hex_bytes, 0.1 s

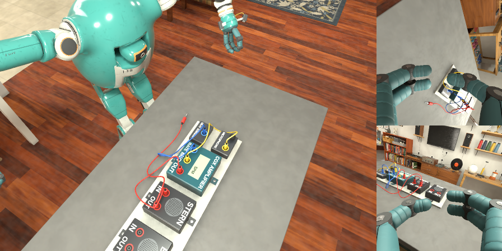R -474 613 237, 98 10 -19, -15 -28 -95, 21, tips 0 -20 130, 12 18 131, -12 19 131. L 204 651 843, 32 72 -61, 20 -68 -70, 21, tips 0 20 130, 12 -19 131, -12 -19 131. Base. Camera 849, 1 81 59, 100 -1 0

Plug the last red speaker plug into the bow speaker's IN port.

83270F90695B8406F6D4D800800800800800800800800800800800800800800800D4D800800800800800800800800800800800800
